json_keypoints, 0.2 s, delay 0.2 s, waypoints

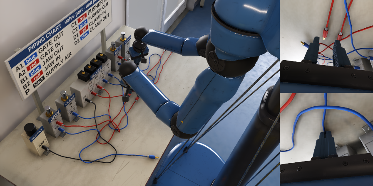R 560 -235 18, 17 -12 -98, 57 82 0, 2. L 437 -6 68, 2 -34 -94, 100 5 0, 34. Base. Camera 43 733 1030, 29 -59 -76, -87 -49 4
{"right": {"points": [539.7, -220.4, 135.1, 553.7, -244.3, 17.8, 566.3, -226.1, 17.7]}, "left": {"points": [434.4, 34.5, 181.0, 463.9, -4.8, 68.3, 410.3, -7.6, 68.1]}, "base": [0.0, 0.0, 0.000]}

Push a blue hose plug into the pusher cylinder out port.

{"right": {"points": [541.4, -219.9, 132.7, 554.5, -245.1, 15.4, 569.2, -223.9, 15.3]}, "left": {"points": [430.8, 36.9, 174.1, 460.2, -2.3, 61.3, 406.7, -5.2, 61.1]}, "base": [0.4, 0.0, 0.000]}
